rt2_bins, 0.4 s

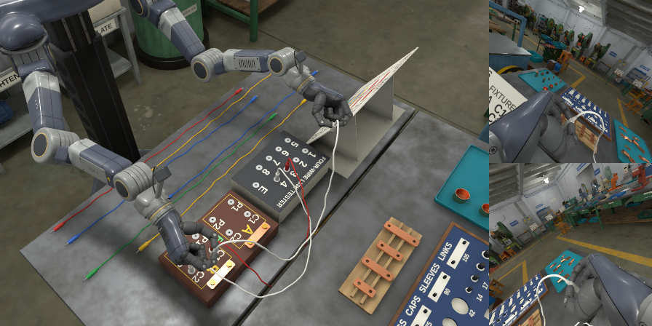R 859 -260 291, 71 55 -44, 61 -80 -1, 0, tips 18 37 105, 19 57 107, 6 45 62, -10 43 56, -22 42 51. L 843 190 299, 65 -62 -44, -69 -73 0, 0, tips 17 -36 106, 19 -57 108, 6 -45 63, -10 -43 56, -22 -42 50. Base. Camera 1149 -499 1058, -42 46 -78, 74 67 -1

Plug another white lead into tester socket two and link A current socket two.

0 126 185 76 127 130 126 255 127 119 134 127 135 134 128 129 127 128 128 128 128 129 127 128 128 84 129 130 128 255 126 137 134 126 120 134 128 128 127 128 128 127 128 128 128 128 128 128
